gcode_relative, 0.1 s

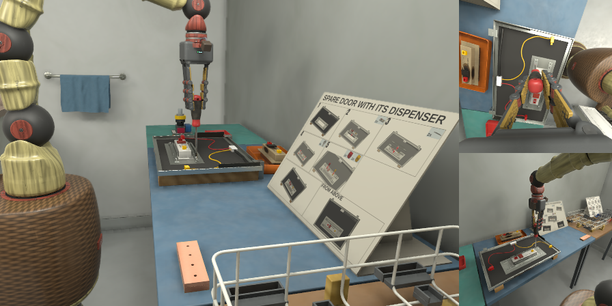R 509 24 185, 0 0 -100, -95 -32 0, 30. Camera 431 -1037 301, 17 95 -25, 99 -17 2

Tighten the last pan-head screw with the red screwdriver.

G91 G1 X0.3 Y0.4 Z0.0 A-0.1 B-0.4 C-12.3 S0.0
